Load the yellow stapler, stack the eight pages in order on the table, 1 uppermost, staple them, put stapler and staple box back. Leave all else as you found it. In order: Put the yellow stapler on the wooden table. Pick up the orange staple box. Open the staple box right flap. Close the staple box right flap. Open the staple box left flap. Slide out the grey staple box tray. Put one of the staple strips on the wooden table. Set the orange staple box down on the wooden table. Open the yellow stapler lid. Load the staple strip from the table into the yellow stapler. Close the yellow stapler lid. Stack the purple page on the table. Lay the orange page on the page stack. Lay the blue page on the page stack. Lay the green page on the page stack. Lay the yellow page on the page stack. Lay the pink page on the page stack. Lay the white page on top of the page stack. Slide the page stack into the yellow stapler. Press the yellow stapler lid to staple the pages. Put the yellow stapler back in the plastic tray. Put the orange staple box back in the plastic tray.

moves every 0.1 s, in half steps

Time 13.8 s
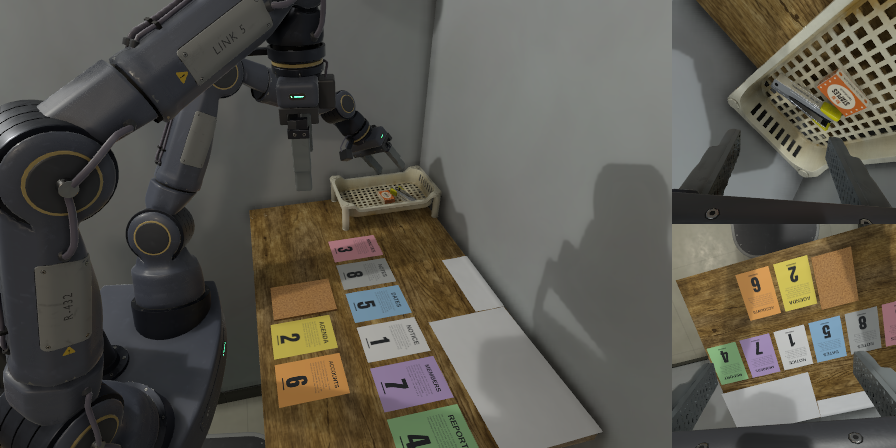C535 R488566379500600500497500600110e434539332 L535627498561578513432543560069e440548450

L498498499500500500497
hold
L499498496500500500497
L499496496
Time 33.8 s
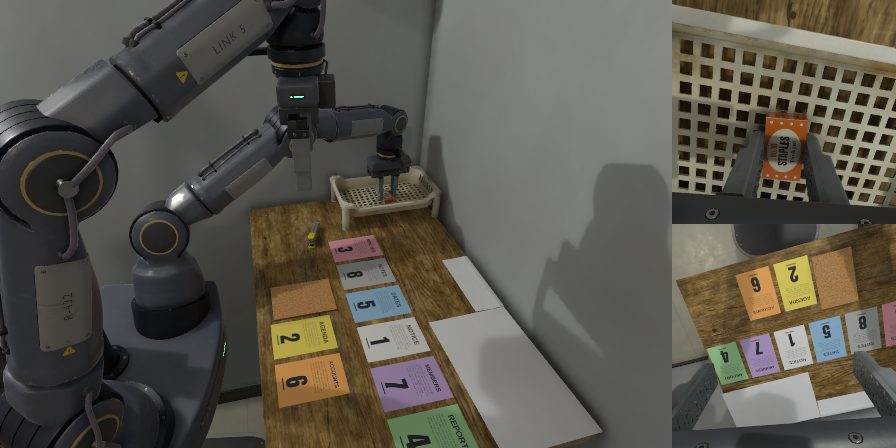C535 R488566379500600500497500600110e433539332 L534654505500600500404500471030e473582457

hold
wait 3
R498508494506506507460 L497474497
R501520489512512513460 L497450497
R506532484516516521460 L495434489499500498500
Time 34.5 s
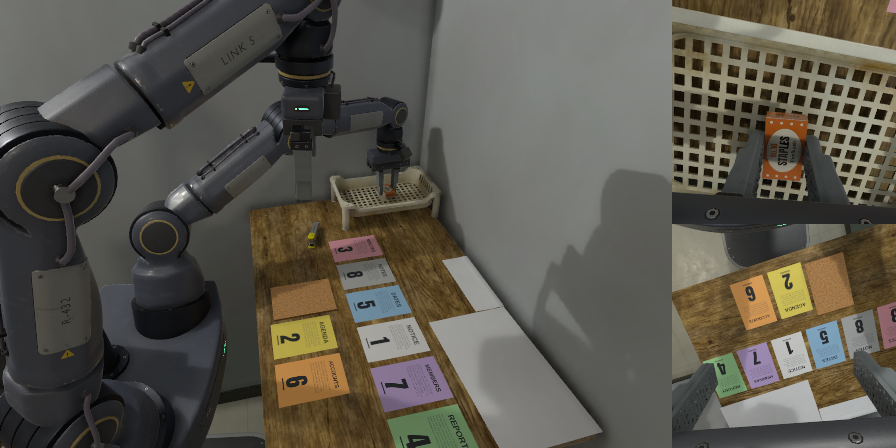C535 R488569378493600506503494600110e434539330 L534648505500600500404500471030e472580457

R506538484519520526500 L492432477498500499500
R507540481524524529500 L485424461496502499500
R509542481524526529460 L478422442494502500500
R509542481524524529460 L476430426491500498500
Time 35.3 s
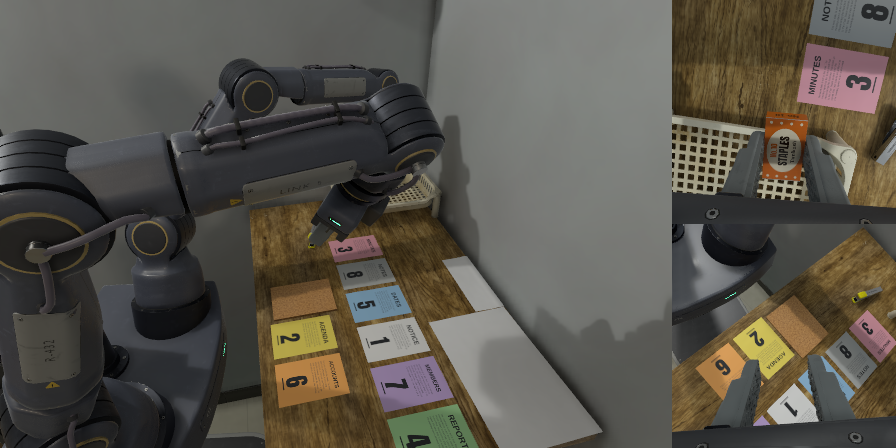C535 R493588371461579548546472584038e441541317 L525625474504599485404500473030e457556445

R512538482524524529500 L474496397480502495500
R514540482525526531500 L476500395482504496500
R514538482523524531500 L476500395482504496500
R516540481523524531500 L473502393482502495500
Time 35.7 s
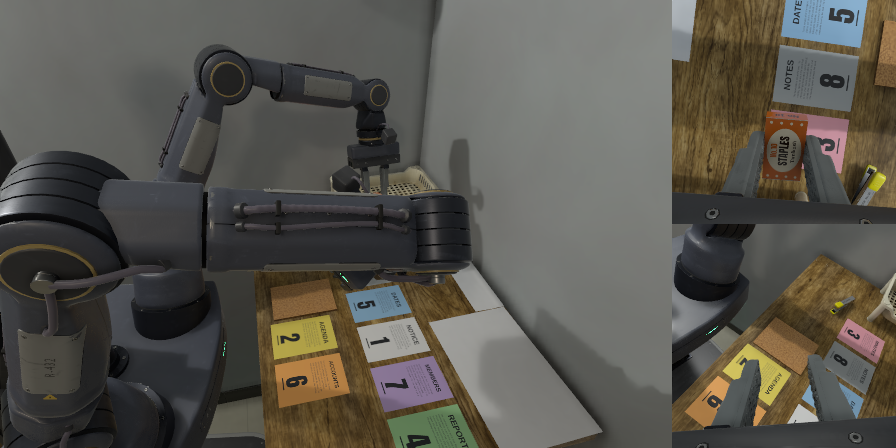C535 R497596367456558568567472568038e447544313 L520625451507596472403500475030e447548441

R516538481524526529500 L474502395482502495500
R516536481524526529500 L474502397482502496500e471482485
R516538481524524529500 L474502397482502496500
R518538481522524529500 L476500397482502496500
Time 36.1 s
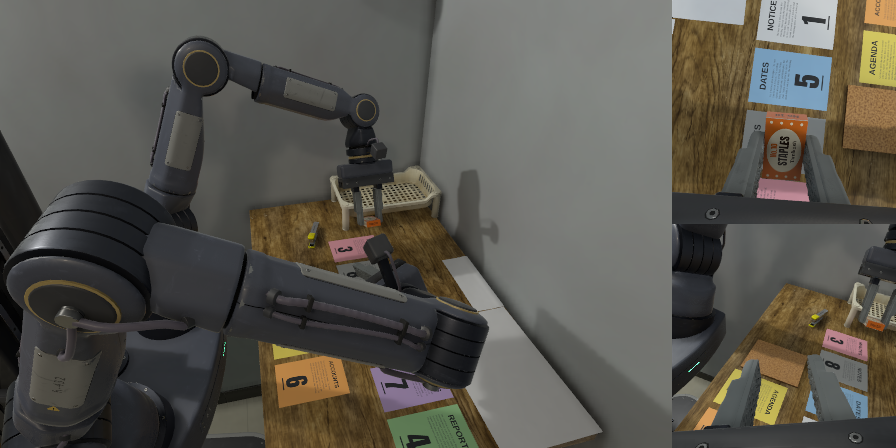C535 R501605363460535585585478549038e454548309 L515626429509591459403500476030e439543438

R518538483523524531500 L474500395482502496500
R518536483525524531500 L472500398482502496500
R517534485524524529500 L475502399482502495500
R514528490522524529500e533528491 L475502399482502495500
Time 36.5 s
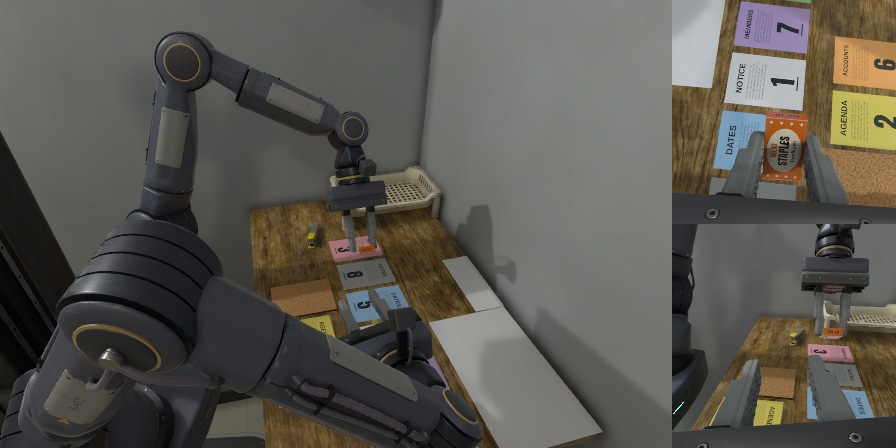C535 R505613360472510595595492529038e462554305 L510627406512584448402500478030e434541437

R513524501522524527500 L474500395482502496500
R504520524513514517500 L472500398482502496500
R496516545 L473500402482502496500
R490508546500500500500 L479500423486502495500
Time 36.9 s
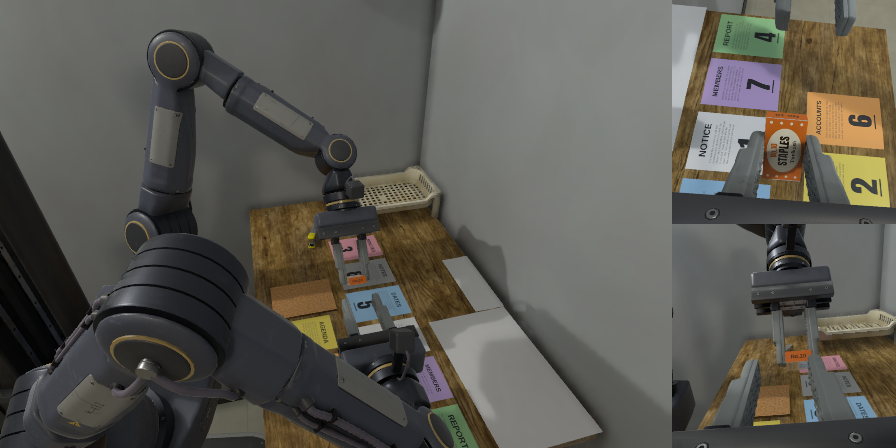C535 R506617365479500598598501521038e467558306 L506627386513578439402500479030e432540436

R490502534 L485500444489502497500
R495500518 L489498468
R497498505 L495498491
R498498501
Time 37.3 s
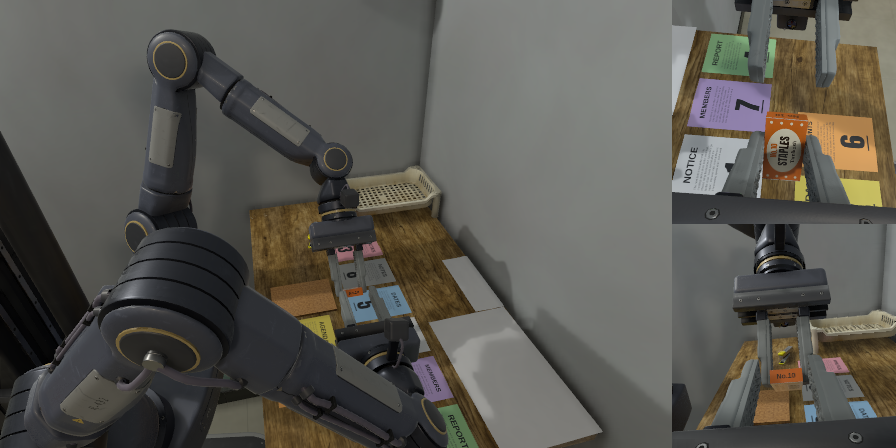C535 R505617369480500598598500520038e467558308 L504627378513575435402500480030e433540435

hold
hold
hold
R496498499 L499500502
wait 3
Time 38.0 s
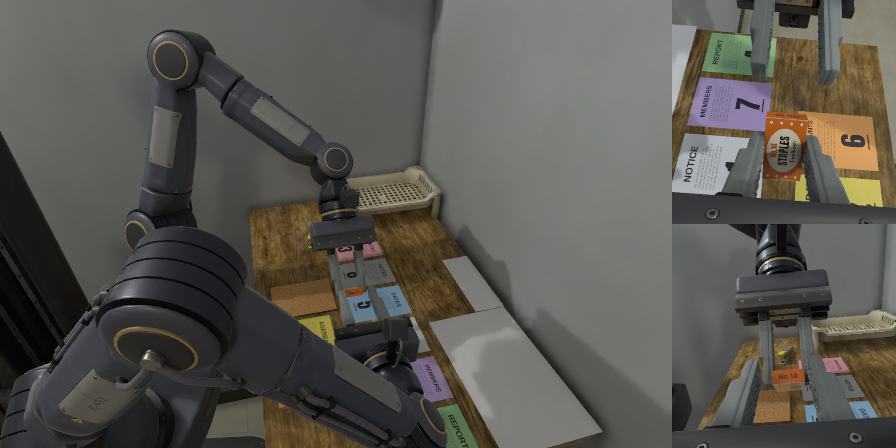C535 R505617369480500598598500520038e466557307 L504627379513575435402500480030e433540435

R496508516
R493518529499502498500
R495516526
R497508513
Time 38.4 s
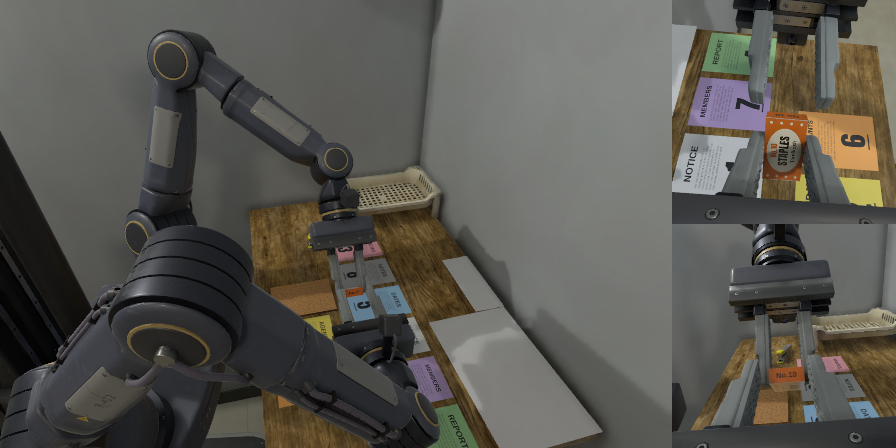C535 R505620373480500598598500520038e468558309 L504627379513575435402500480030e433540435

R496504507
R495502505
hold
R498500501
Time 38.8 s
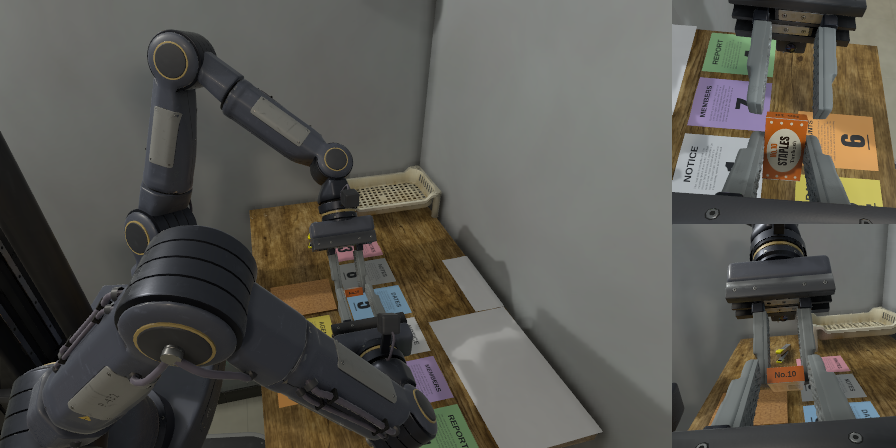C535 R504621375480500598598500520038e468559310 L504627379513575435402500480030e433540435

R498500501
hold
R498498501500500500497
R498498501500500500496
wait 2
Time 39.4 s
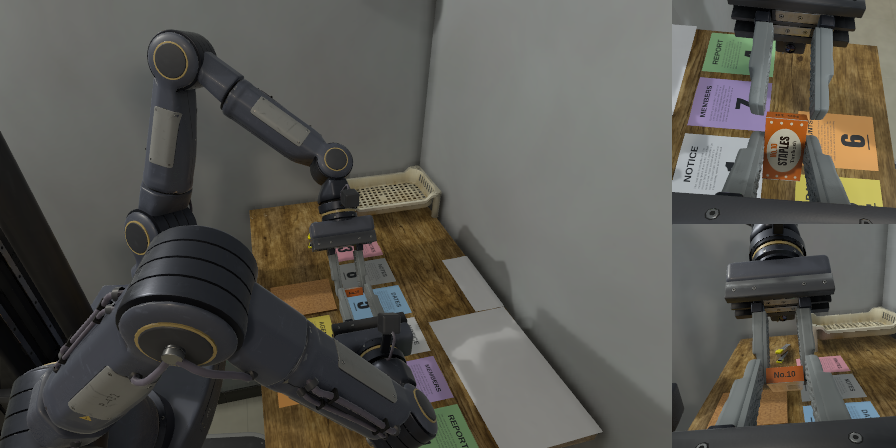C535 R505621375480500598598500520034e468559310 L504627379513575435402500480030e433540435

R498500499500500500497
hold
R498498499500500500497
R496498501
hold
R498498499500500500496
R498496499500500500509
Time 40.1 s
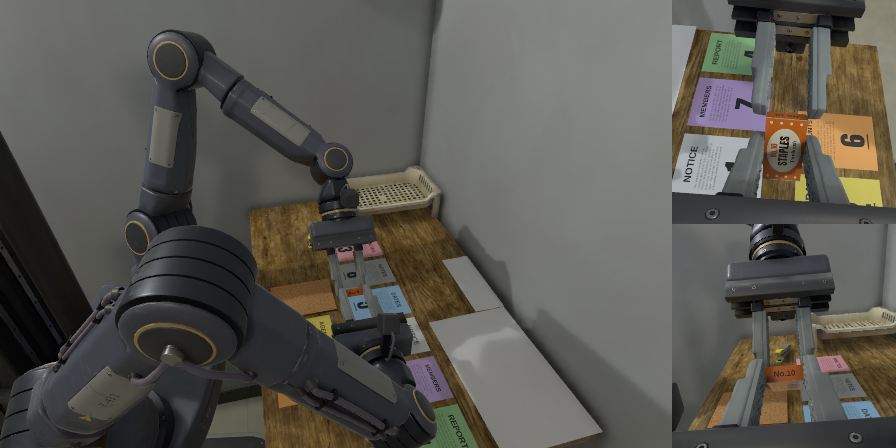C535 R504621375481500598598500519030e468559310 L504627379513575435402500480030e433540435

R499494496
R499494496
R499492496
R499492496
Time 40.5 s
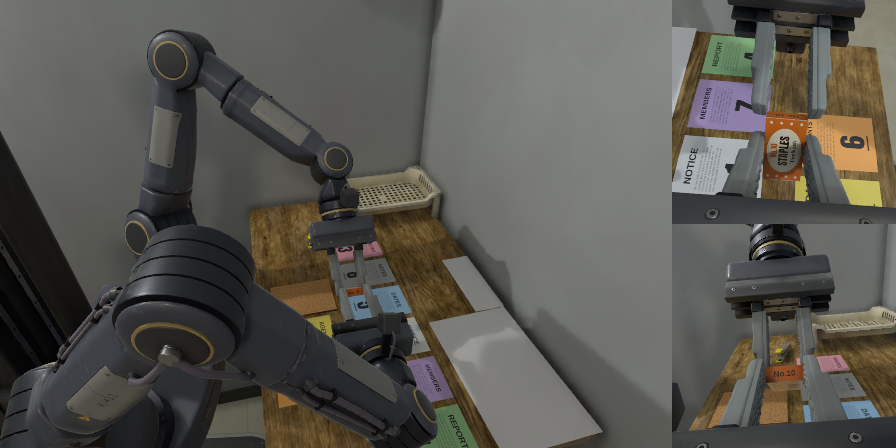C535 R505621374481501598598500519030e468558309 L504627379513574434402500480030e433540435

R499490496
R498490499
R498492499
R496492501
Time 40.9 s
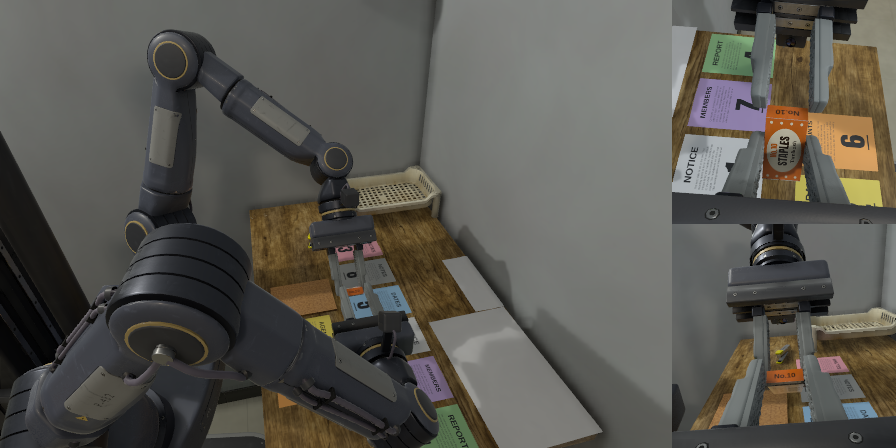C535 R505619374481501598598500519031e467558309 L504627379513574434402500480030e433540435

R496492501
R496492501
hold
hold
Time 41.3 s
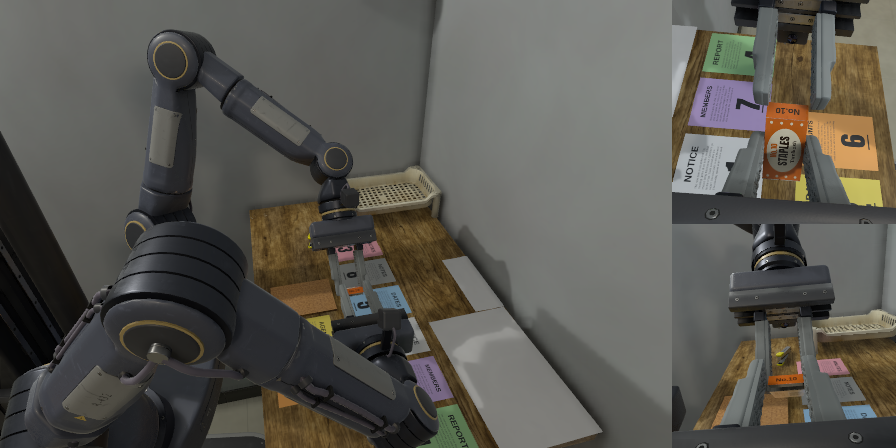C535 R504618374481500598598500519029e466557309 L504627379513574435402500480030e433540435

R498500501500500500497 L498500501
hold
hold
hold
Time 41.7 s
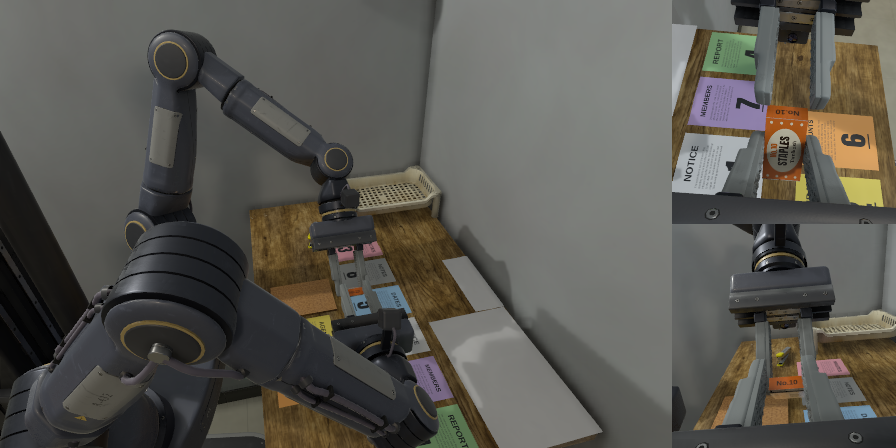C535 R504618374481500598598500519026e467557309 L504627379513575435402500480030e433540435

R498498501500500500497
hold
R498498501500500500497
hold
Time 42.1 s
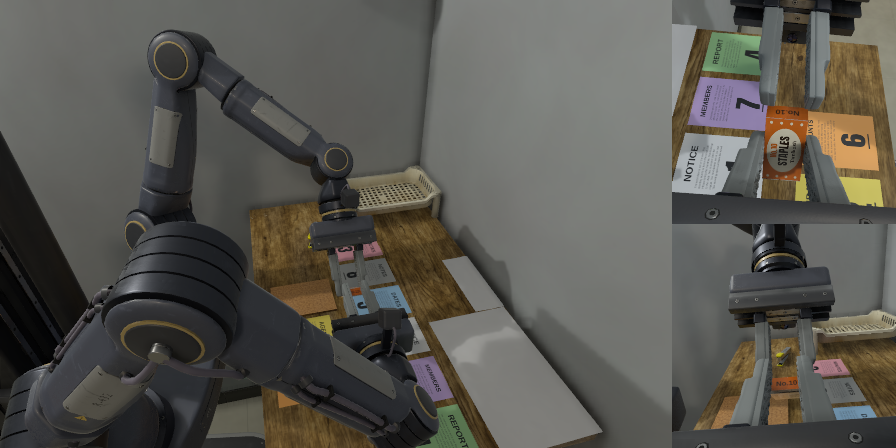C535 R505618374480500598598500520020e467557309 L504627379513575435402500480030e433540435

R498500499500500500516
hold
hold
hold
hold
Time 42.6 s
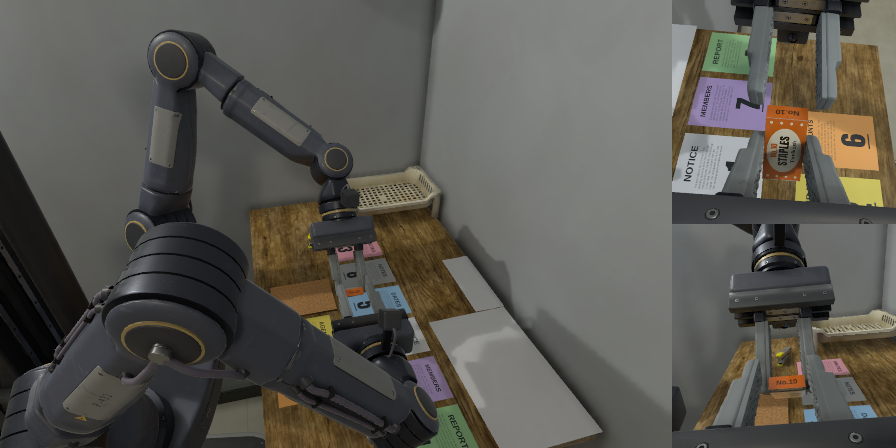C535 R505618374481500598598500519036e467557309 L504627379513575435402500480030e433540435

hold
R498500494
R504504482
R505506480
R501504489
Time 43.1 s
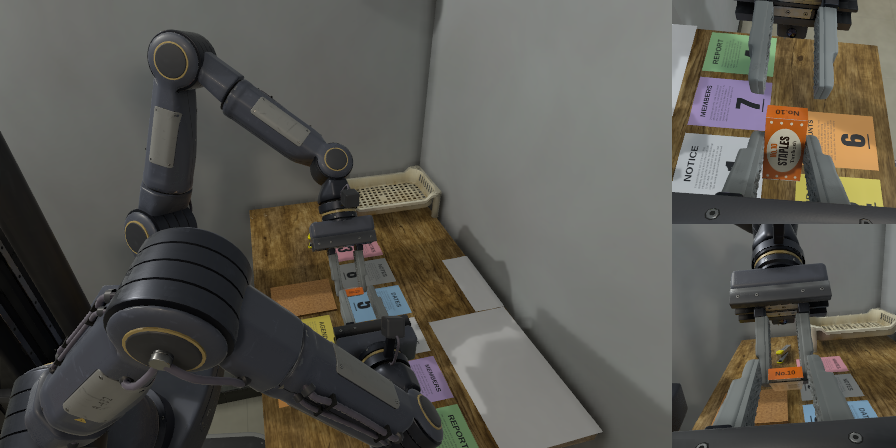C535 R505619371480500598598500520036e467558308 L504627379513575435402500480030e433540435

hold
hold
R498502501499500498464
R499508502
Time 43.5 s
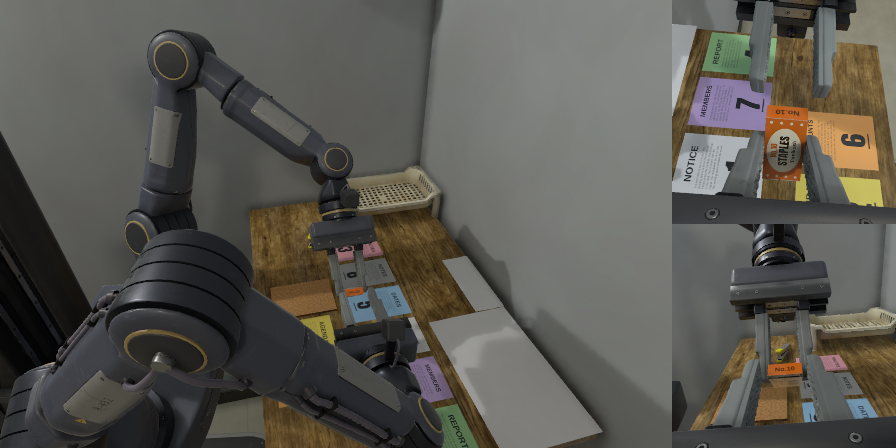C535 R505620371480500598598500520036e468558308 L504627379513575435402500480030e433540435

R497516503498500501500
R497522505
R497526505
R498524507
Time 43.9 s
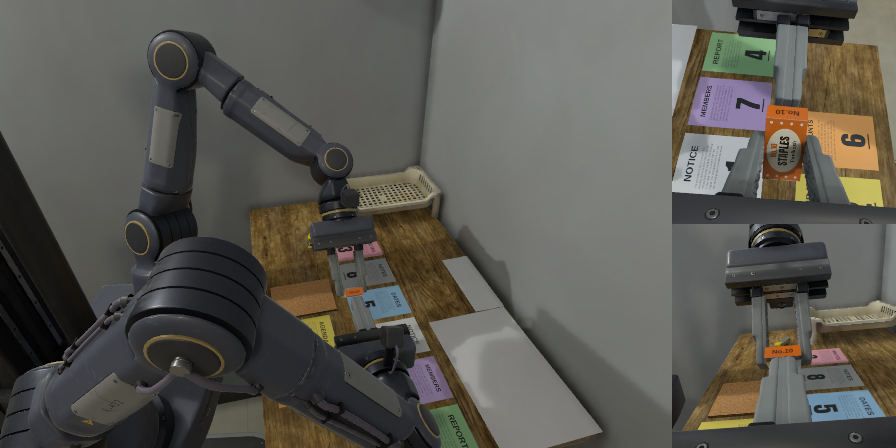C535 R505625372480501598598500520000e470561308 L504627379513575435402500480030e433540435

R496516509
R494506510
R496498507
R497494503
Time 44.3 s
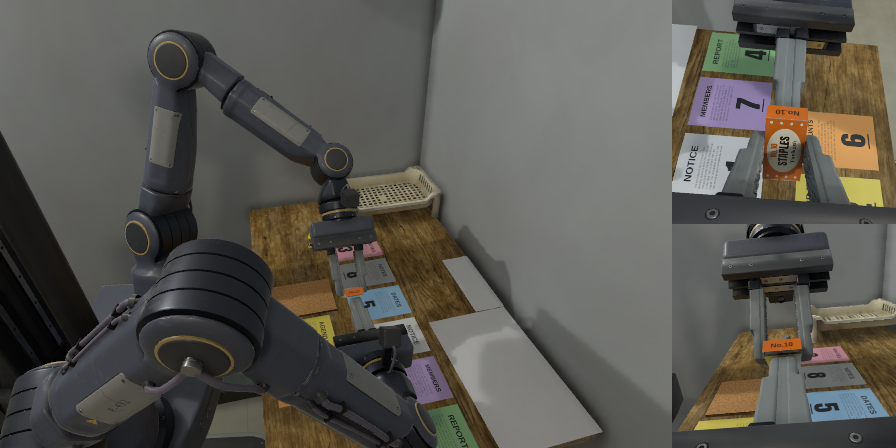C535 R505626374480501598598500520000e471562309 L504627379513575435402500480030e433540435

R498488501
R498484501
R498482501
R498482499
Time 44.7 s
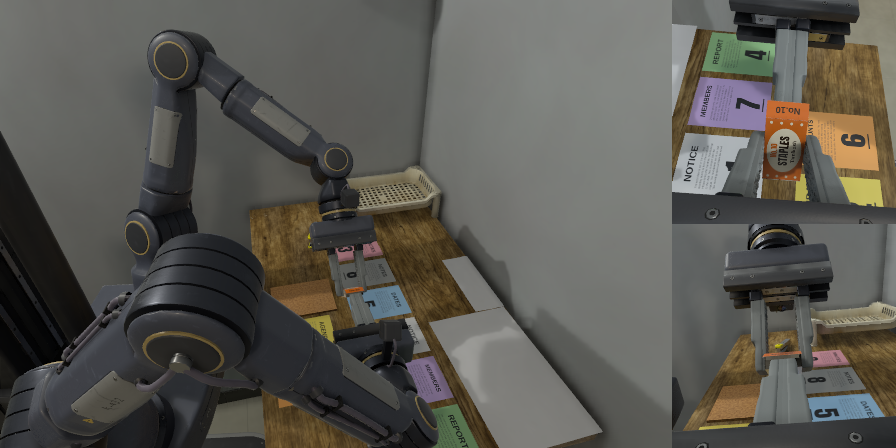C535 R505623374480501598598500520000e470560309 L504627379513575435402500480030e433540435

R498480499
R498480499
R497486503
R497490505
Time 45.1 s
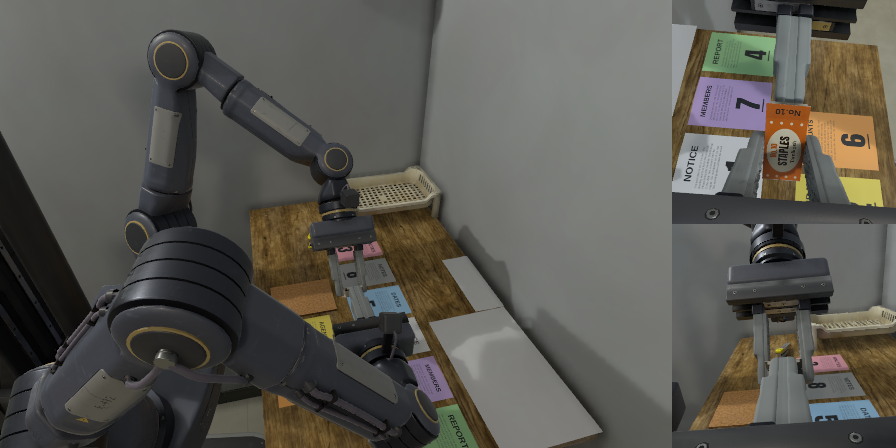C535 R505620374480501598598500520000e468558309 L504627379513575435402500480030e433540435

R498496507
R496502507
R496504507
R497504505
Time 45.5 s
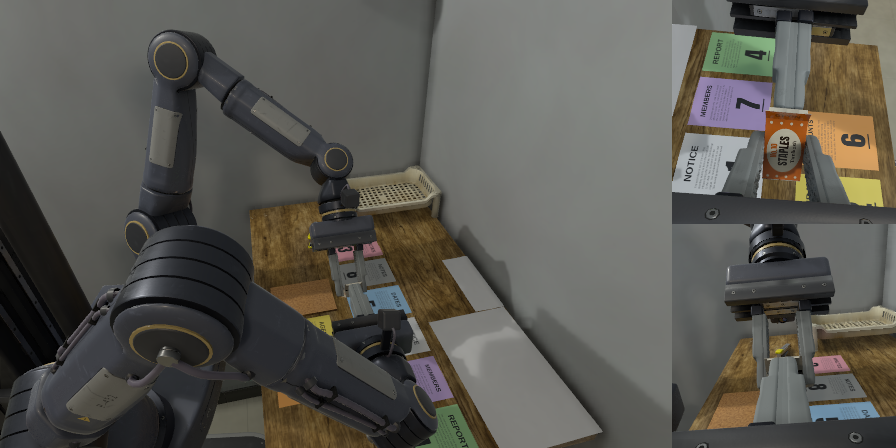C535 R505620375480501598598500520000e468558309 L504628379513575435402500480030e433540435

R497504503
R497504503
hold
hold
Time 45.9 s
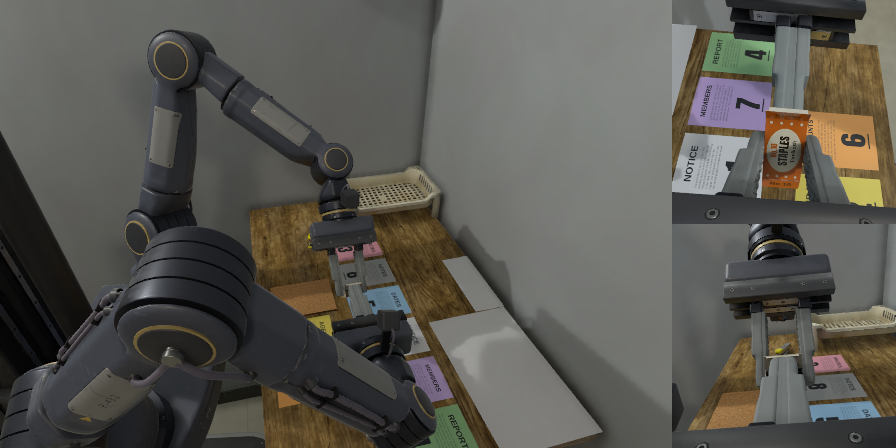C535 R504621376480501598598500520000e468559309 L504628379513575435402500480030e433540435

hold
hold
R500494492
R500490484 L498498501502500499500
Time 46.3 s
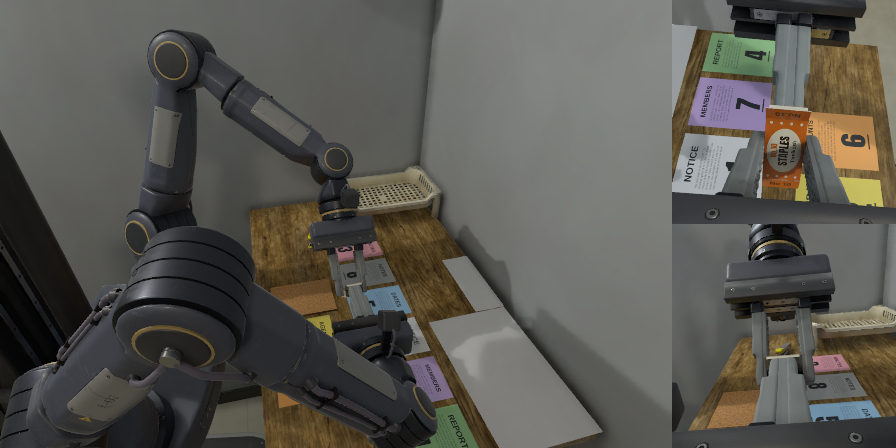C535 R505621375480501598598500520000e468559309 L504627379513574435402500480030e433540435

R502490483 L498500501518500504500
R501492487 L498502501531500506500
R501496487 L498502499537500507500
R499498490 L498500501539498508500
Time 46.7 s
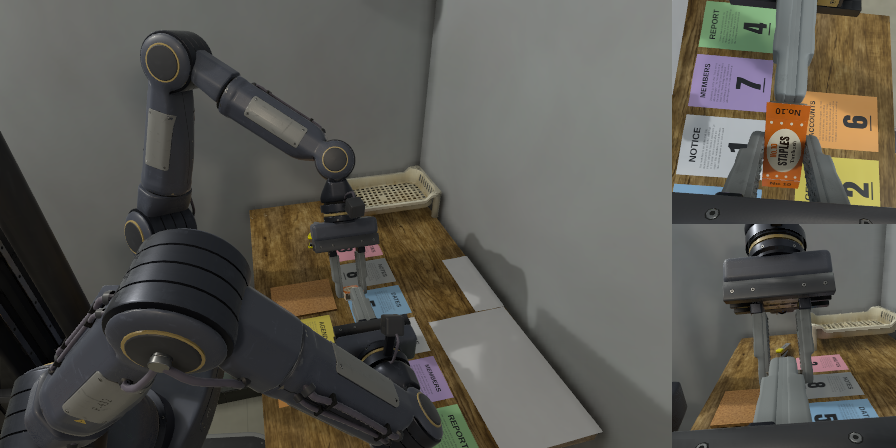C535 R505619372480501598598500520000e467558308 L504628379510586450402500480030e432539430

R499498490 L496500501539498508500
R499496490502498499500 L496498501539500508500
R499496490 L497498503539500508500
R500498492 L499498502539500506500
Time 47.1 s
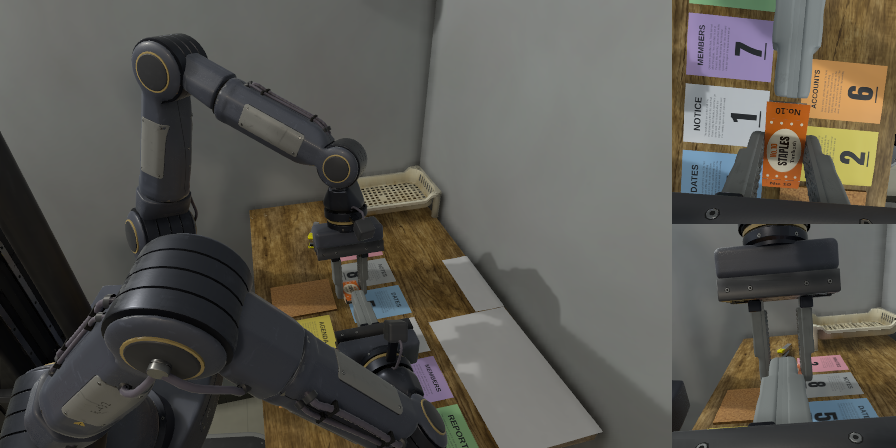C535 R506619370480500598598500520000e467559307 L504628379504598480402500479030e433539418

L497498503537500507500
R497498503 L496496501535500507500
R493500514e501498512 L497496503522500504500
R494500522 L498498501509500502500
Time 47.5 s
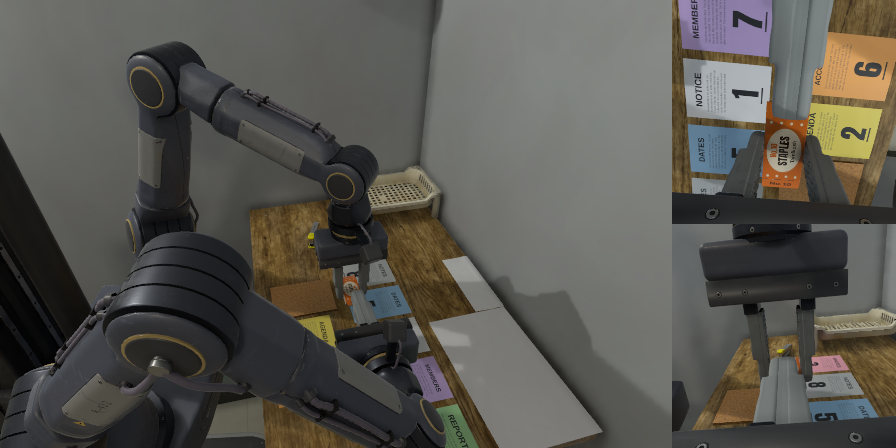C535 R505619371480500598598500520000e467558307 L503627380500600501402500479030e435541408

R495504518
R497510503
R499514496
R499514496
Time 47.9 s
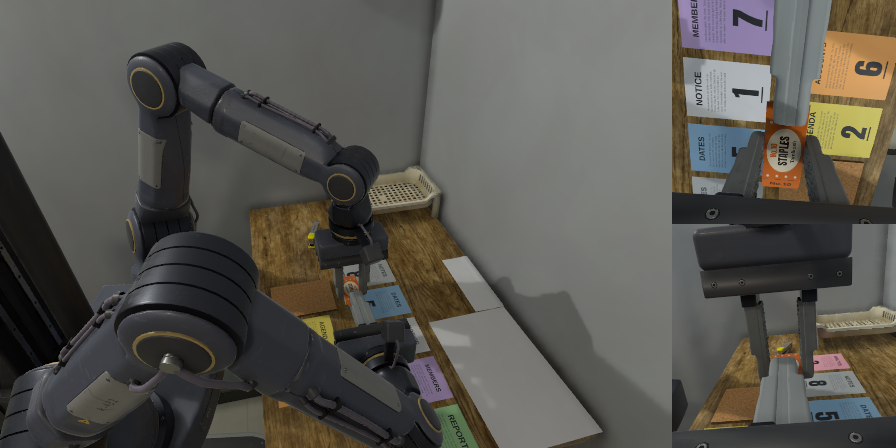C535 R505622372480500598598500520000e469559308 L504627380500600502402500479030e436541407

R499514498
R498514501
R497510505
R496506507
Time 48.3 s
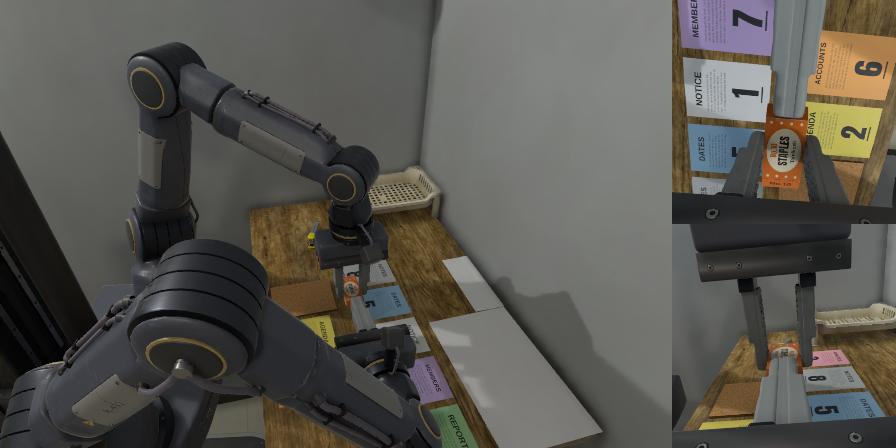C535 R505624372480500598598500520000e470561308 L504627380500600501402500479030e436541407

R496504507
R496502507
R496500507
R498500507
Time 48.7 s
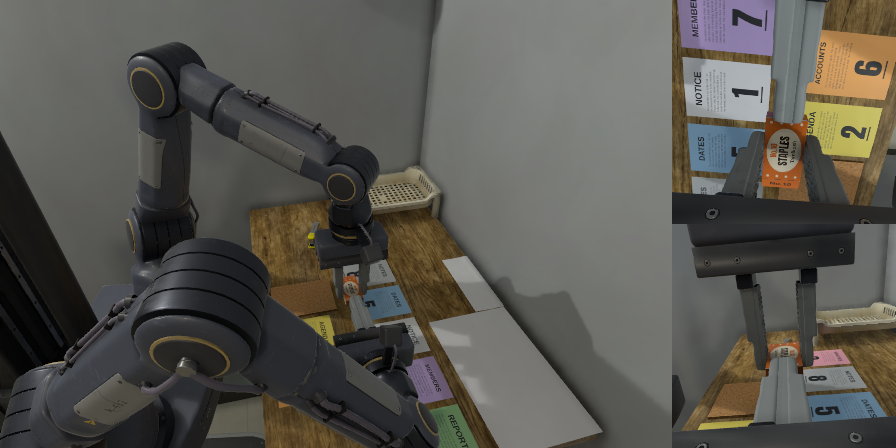C535 R505625373480500598598500520000e471561309 L503627380500600502402500479030e436541407

R497498505
R497500503
R500510492
R501522481
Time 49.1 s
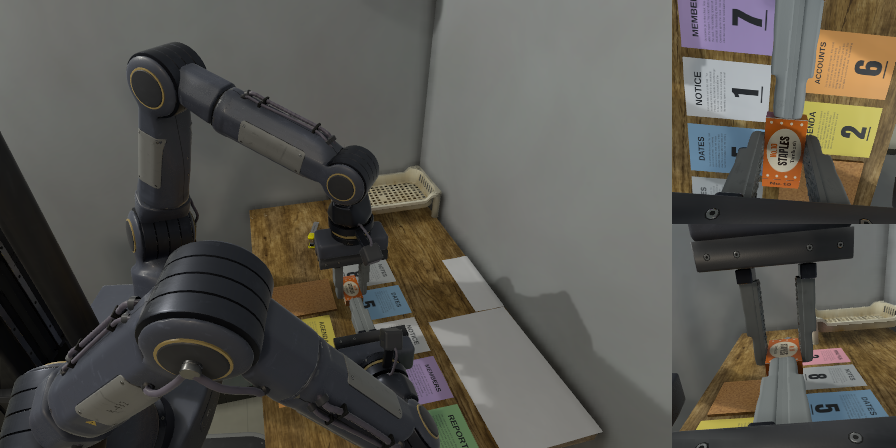C535 R505627372480500598598500520000e471562309 L503627380500600502402500479030e436541407

R503526474
R503524474
R500514485
R498504494
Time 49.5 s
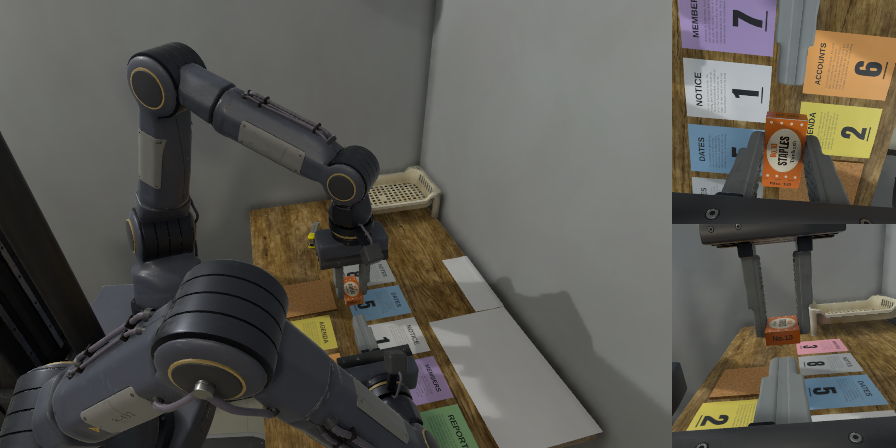C535 R506631368480500598598500520000e474566307 L504627379500600501402500479030e436541407

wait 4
R499498502
hold
hold
hold
L496500501500526500500
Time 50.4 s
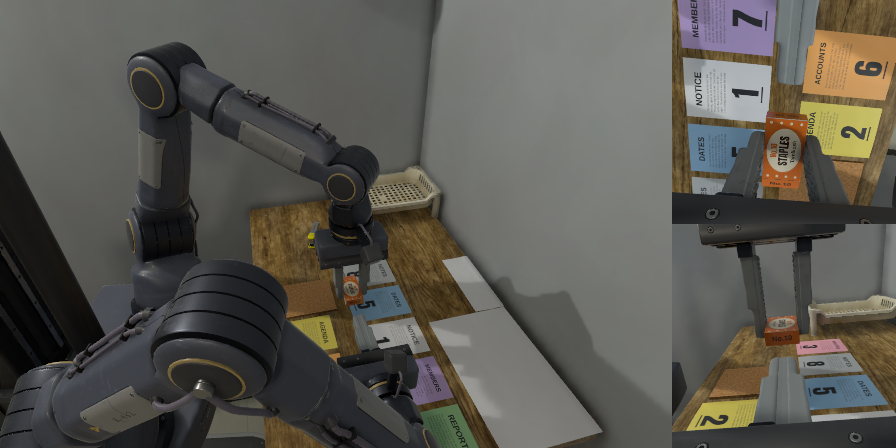C535 R506631368480500598598500520000e474566307 L503627380500600501402500481030e436541407

L496500501498554501500
L499498502498578501500
L499498502500592500500
L499498502501598502500
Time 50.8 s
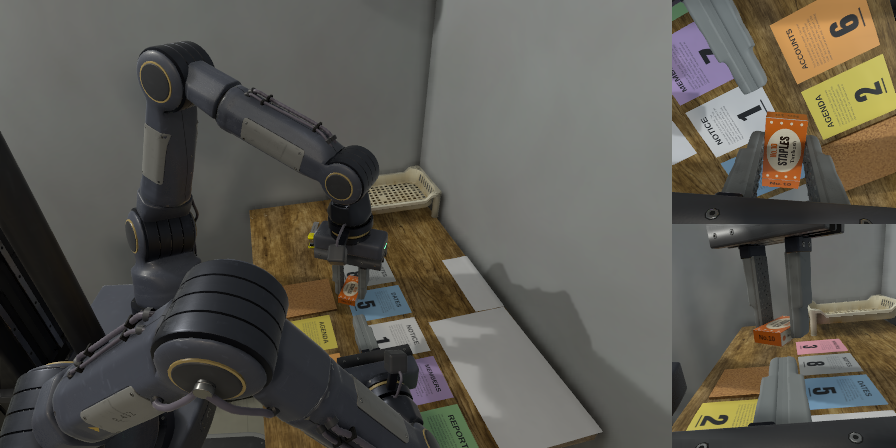C535 R506631368480500598598500520000e474566307 L503627380500600501409500542030e437541412

L498498501501600502500
L498498501500600500500
L496500501498600501500
L496500501499602502500
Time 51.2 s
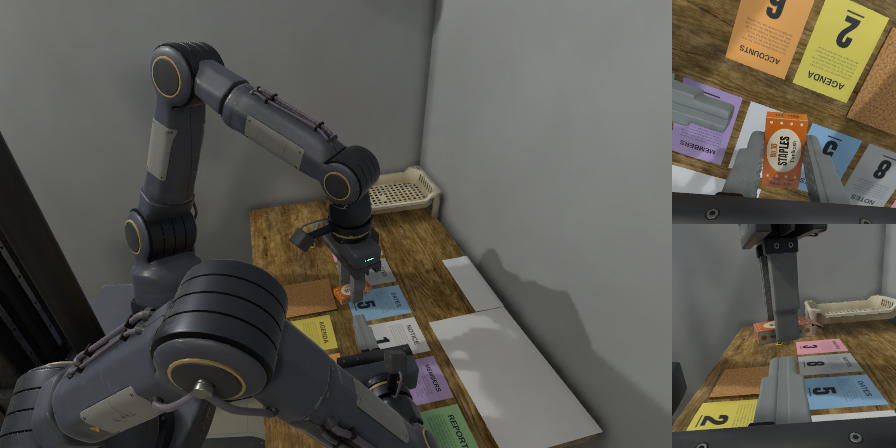C535 R506631368480500598598500520000e474566307 L503627380500600501454499589030e440542417

L499498502501602502500
L500498500500600500500
L498498501500602500500
L496500501500602500500
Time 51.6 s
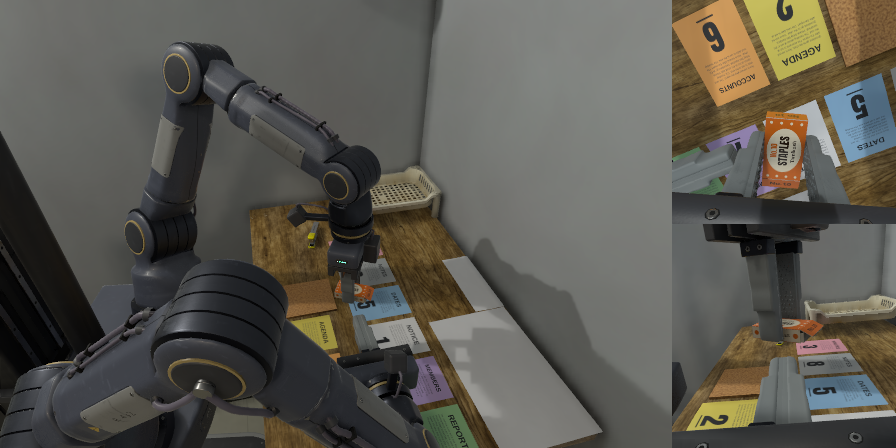C535 R506631368480500598598500520000e474566307 L503627380500600501537499593030e443543422

L498500501501602502500
L498498501501602502500
L498498501499600502500
L498498501498586501500
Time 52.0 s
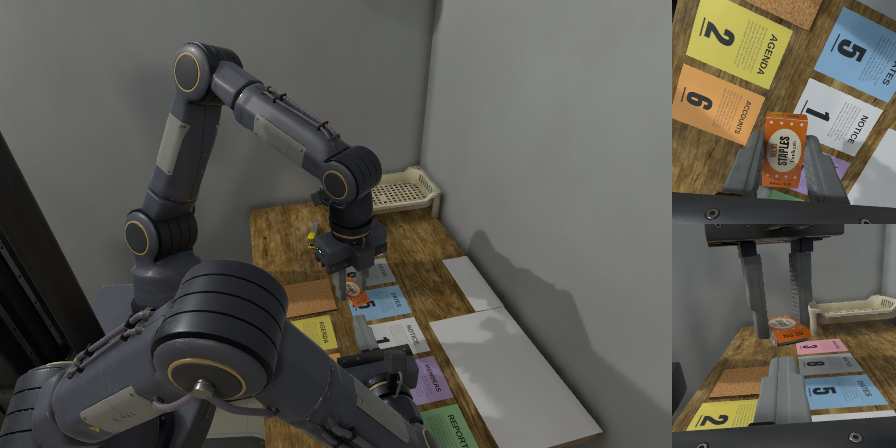C535 R506631368480500598598500520000e474566307 L503627380499600501590500543030e445544426

L498500501500566500500
L498500501500536500500
hold
hold
